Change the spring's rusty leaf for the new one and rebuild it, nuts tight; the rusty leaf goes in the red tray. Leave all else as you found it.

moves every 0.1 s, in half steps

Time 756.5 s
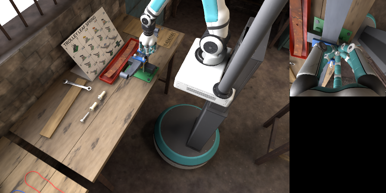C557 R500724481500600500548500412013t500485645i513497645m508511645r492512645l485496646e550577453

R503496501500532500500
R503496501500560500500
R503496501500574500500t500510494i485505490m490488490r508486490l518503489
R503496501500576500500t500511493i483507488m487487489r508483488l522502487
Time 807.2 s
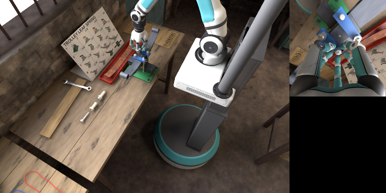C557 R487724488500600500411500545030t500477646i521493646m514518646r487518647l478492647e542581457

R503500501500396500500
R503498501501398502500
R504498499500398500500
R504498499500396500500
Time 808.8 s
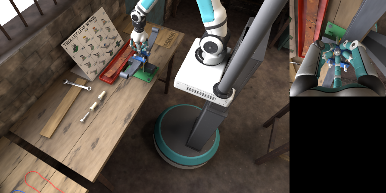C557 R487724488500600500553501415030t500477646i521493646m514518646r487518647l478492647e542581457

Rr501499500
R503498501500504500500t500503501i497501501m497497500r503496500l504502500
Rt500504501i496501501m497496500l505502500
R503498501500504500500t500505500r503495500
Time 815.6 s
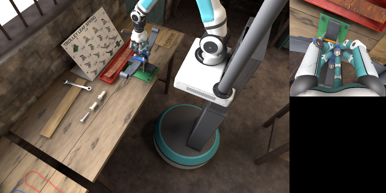C557 R487724488500600500589500546033t500475646i523492646m514519646r486520646l477492646e542581457

R502464499m501501501
R505440502
R506420506500496500500
R518428534500476500500
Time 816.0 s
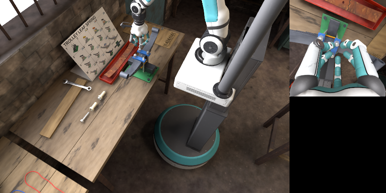C557 R488710489499600500587501550034t500475646i524492646m515520647r485521646l477492647e550577453

R533450571500454500500
R542472593499440498500
R547486600500436500500
R549496600500434500500
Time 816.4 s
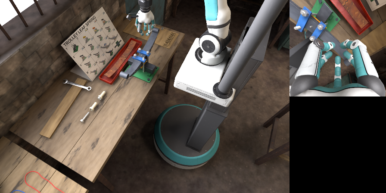C557 R497705510499600499557501582034t500475646i524492646m515520647r485521646l477492647e555576457

R546498598502434499500
R546500598502434499500
R548500598502432499500
R548498598502432499500
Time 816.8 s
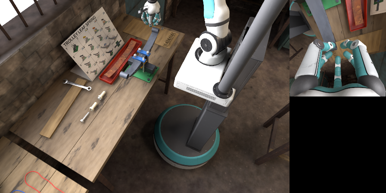C557 R507705531499600499509501600034t500475646i524492646m515520647r485521646l477492647e555579466

R548498598502434499500
R547498596502434499500
R546498596502434499500
R546498596502434499500
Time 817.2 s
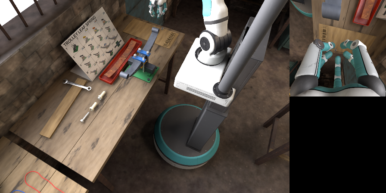C557 R517705553500600499460500592034t500475646i524492646m515520647r485521646l477492647e556584478

R546500596502434499500
R547506596502434499500
R547516594502436499500
R539538584502442499500
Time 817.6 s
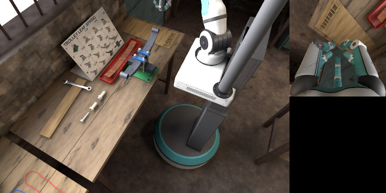C557 R527708574500600499421500562034t500475646i524492646m515520647r485521646l477492647e558592491

R533560571502450499500
R523582549503464501500
R515596526503480501500
R507604508502490499500
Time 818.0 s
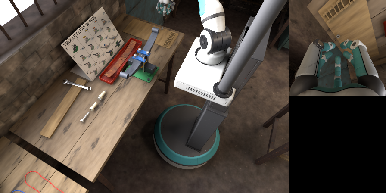C557 R532727584500600499409500542034t500475646i524492646m515520647r485521646l477492647e558605503

R502606499
R499600496
R501592496
R501572497
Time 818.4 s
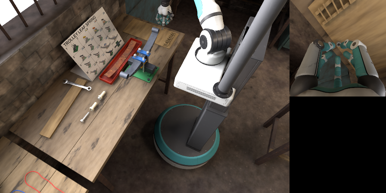C557 R532749584500600499409501541034t500475646i524492646m515520647r485521646l477492647e555618511

R501548497
R501522496
hold
hold
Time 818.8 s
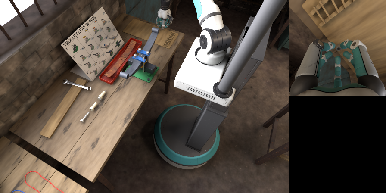C557 R532754584500600500409500541034t500475646i524492646m515520647r485521646l477492647e555622513

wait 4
R499498496
hold
hold
hold
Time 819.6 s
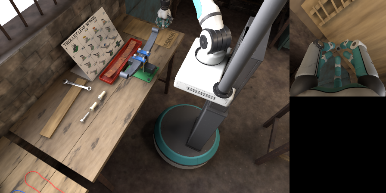C557 R531754584500600500409500541034t500475646i524492646m515520647r485521646l477492647e554622513

R499506498
R496516499
R496520499
R497518499
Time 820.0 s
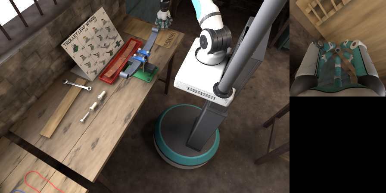C557 R531758585500600500409500541034t500475646i524492646m515520647r485521646l477492647e554624514

R499516498
R499512498
R501506497
R501500497
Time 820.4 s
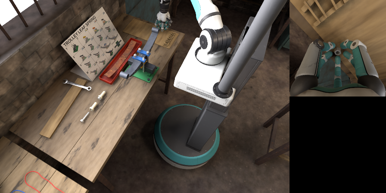C557 R531760585500600500409500541034t500475646i524492646m515520647r485521646l477492647e553627514

hold
hold
R499498498501498502500t500503500i497501500m498497500r501498500l504501500
Rt500507500i494502500m496494500r503495500l505502500
R501498497500498500500t500510500i491503500m497496500r505492500l505502500
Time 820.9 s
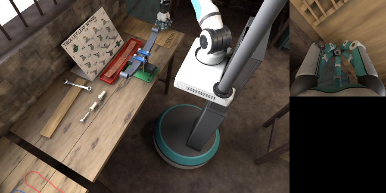C557 R530760585500600500408500540027t500479647i520493647m513517647r487518646l480493647e553627515

R501496497500496500500t500505500i495502500m496496500r504494500l505502500
R501496497500496500500t500504500i495502500m496496500r503496500l505502500
Rt500501499i498501499m498498499r501499499l503501499
R501498497500496500500t500505497i493502496m496494496r504495496l507502496
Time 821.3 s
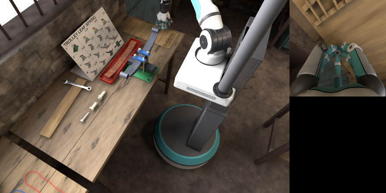C557 R530760585500600500407500538017t500484646i515495647m510514647r490514646l484495647e553627515

Rt500501500i498501500m500499500r502498500l502500500
Rt500503499i495502498m497495498r503496498l505502498
Rt500507497i490504495m493490495r506492496l510503495
Rt500510494i485505491m490486490r509488491l515505491
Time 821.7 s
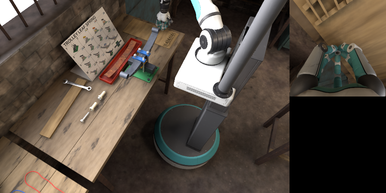C557 R530760585500600500407500537014t500486646i514495646m509513647r491512646l486495646e554627515

Rm491487491r509489492
Rt500509495i487505492l513505492
R501490497500502500500i487505492
R501484497500504500500
R501480497500506500500
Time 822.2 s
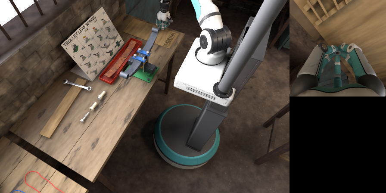C557 R530759585500600500408500538013t500486645i513495646m509512646r491512646l486496646e554626514

R501484497500506500500
R501490497
R501494497
hold
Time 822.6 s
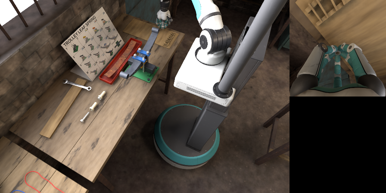C557 R531757585500600500409500541013t500486645i513495646m509512646r491512646l486496646e554624514

hold
R499480498
R499458498
R501430497
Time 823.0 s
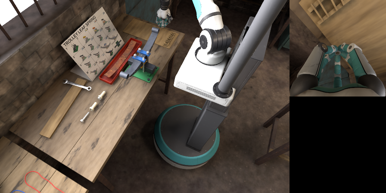C557 R530752585500600500409500541013t500486645i513495646m509512646r491512646l486496646e554621512

R501410497
R501396497
R501392496
R499390492500498500500
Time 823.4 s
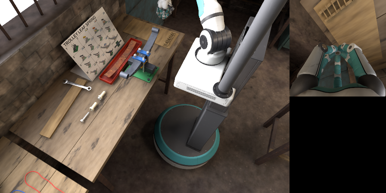C557 R530731584500600500409500541013t500486645i513495646m509512646r491512646l486496646e556609506

R497392486500492500500
R491400467500478500500
R486412446499462498500
R478434423499446498500
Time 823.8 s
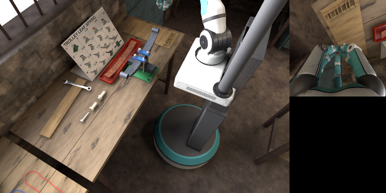C557 R528710578500600501403500525013t500486645i513495646m509512646r491512646l486496646e558595494

R472458406498434501500
R470480398498428501500i487506491m490488491r510491492
R469492396500426500500
R468498395500426500500
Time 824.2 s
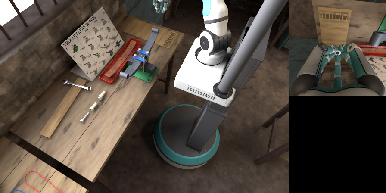C557 R521704557500600501404500472013t500486645i513496646m509512646r491512645l486496646e558584480

R468498395498426501500
R471498396497426499500
R471498396500426500500
R469498396500424500500
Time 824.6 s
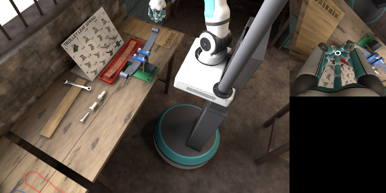C557 R514704534500600501435501424013t500486645i513496645m508513646r491512645l486496646e559578467

R469498396498424501500
R471498396498426501500
R471498396498426501500
R469498396498426501500
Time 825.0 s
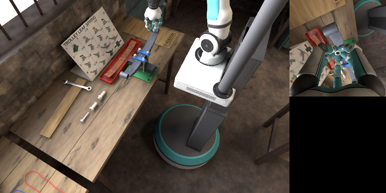C557 R507704511500600501487501401013t500486645i513496645m508513646r491512645l486496646e560574455

R470498398498426501500
R470498398498426501500
R469500396498426501500
R470506398498426501500
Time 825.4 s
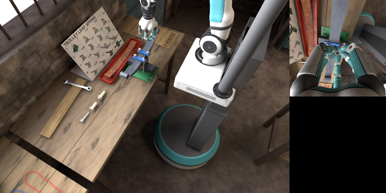C557 R499704488500600501543500410013t500486645i513496645m508513646r491512645l486496646e562572447

R471514402498428501500
R475532415498438501500
R480548435498452501500
R490550465498474501500
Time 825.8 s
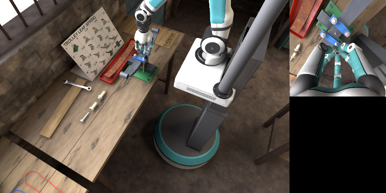C557 R493711469501600501580500439013t500486645i513496645m508513646r491512645l486496646e557573444

R497540491499492503500t500508496i488506493m491487491
R503520501
hold
R503498501
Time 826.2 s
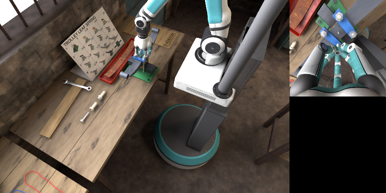C557 R493716467500600500582500442013t500486646i514495646m509512646r491512645l487496646e553574445

hold
hold
hold
R503500501
R504500505
